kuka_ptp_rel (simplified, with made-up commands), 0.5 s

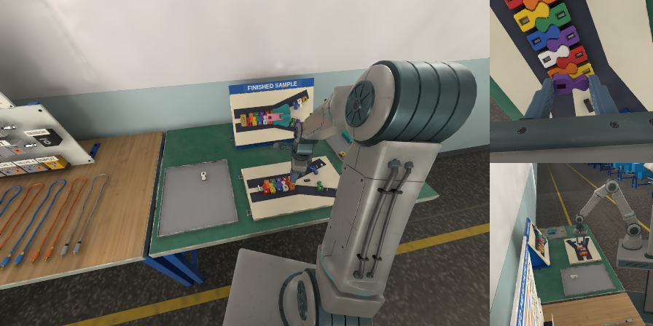R joints -6 22 2 119 -1 39 -84, 482 62 79, 0 0 -100, 100 6 0, 43. Torso joints 509. Base. Head 12 49. Camera 0 166 668, 65 14 -75, 21 -98 0

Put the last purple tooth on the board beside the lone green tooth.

PTP_REL {A1 14.46, A2 3.06, A3 -2.43, A4 -2.31, A5 1.19, A6 -0.67, A7 -19.65}
GRIP(33.6)
SET_torso({t1 1.1})
